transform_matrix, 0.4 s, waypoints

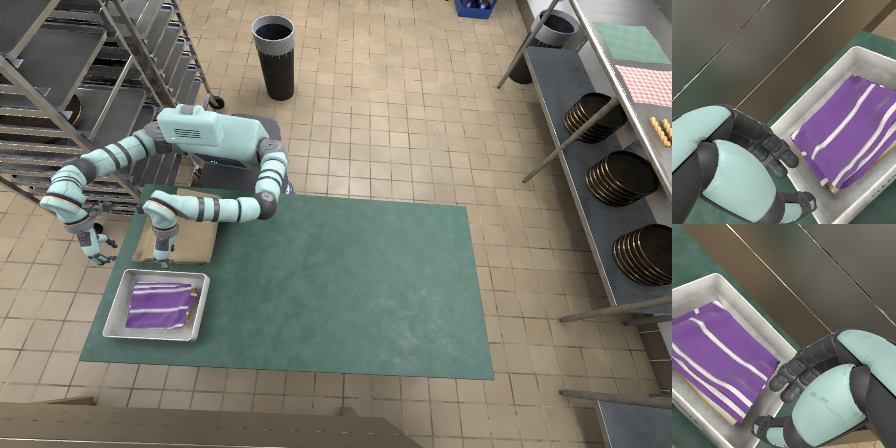R 655 -143 237, -15 9 -98, 97 20 -13, 23, tips 13 22 104, 18 57 105, 4 57 105. L 636 27 236, -12 -13 -98, -99 -3 12, 22, tips 13 -22 104, 18 -56 105, 3 -57 105. Base. Camera 877 523 1147, -43 0 -90, -15 99 7
right matrix: -0.186 0.972 -0.146 0.655 0.975 0.201 0.093 -0.143 0.120 -0.125 -0.985 0.237; gripper: 0.023; thumb: 0.013 0.022 0.104; index: 0.018 0.057 0.105; middle: 0.004 0.057 0.105
left matrix: 0.041 -0.992 -0.120 0.636 -0.991 -0.026 -0.129 0.027 0.125 0.124 -0.984 0.236; gripper: 0.022; thumb: 0.013 -0.022 0.104; index: 0.018 -0.056 0.105; middle: 0.003 -0.057 0.105
base: 0.000 0.000 0.000

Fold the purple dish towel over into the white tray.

right matrix: -0.186 0.971 -0.147 0.659 0.975 0.201 0.093 -0.143 0.120 -0.126 -0.985 0.325; gripper: 0.022
left matrix: 0.043 -0.991 -0.124 0.640 -0.991 -0.027 -0.130 0.027 0.126 0.128 -0.984 0.325; middle: 0.003 -0.058 0.105
